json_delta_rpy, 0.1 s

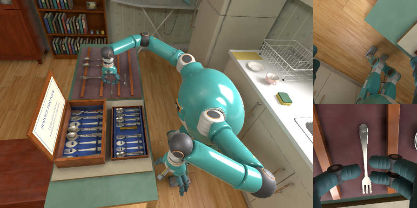R 559 -265 50, -4 1 -100, -100 5 4, 10, tips 0 -14 129, 12 13 130, -12 13 130. L 319 440 186, -1 0 -100, 57 -82 -1, 126, tips 0 75 145, 12 -74 147, -12 -74 147. Base. Camera 485 718 914, -17 -66 -73, -98 14 10

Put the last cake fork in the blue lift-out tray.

{"right": {"position": {"x": 0.4, "y": 1.5, "z": -10.1}, "rotation": {"roll": 0.0, "pitch": 0.4, "yaw": 0.0}, "grip": 0.07}}
